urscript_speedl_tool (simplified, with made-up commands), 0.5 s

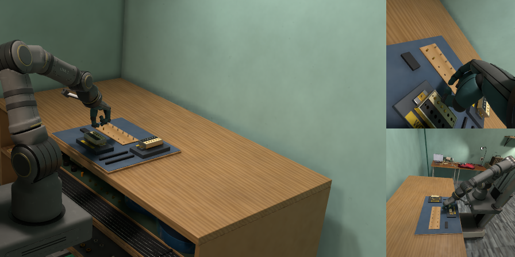R -235 778 1807, 0 100 0, 61 0 79, 1, tips 15 29 90, 15 49 92, 6 36 60. Base. Camera 843, 4 38 92, 100 -10 0

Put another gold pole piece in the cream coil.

speedl(in_tool([0.100, 0.129, 0.069, 0.00, 0.00, 0.00]), a=5)
rq_move(252)
set_thumb([0.000, 0.000, 0.000])
set_index([0.000, 0.000, 0.000])
set_middle([0.000, 0.000, 0.003])
set_base([0.000, 0.000, 0.000])
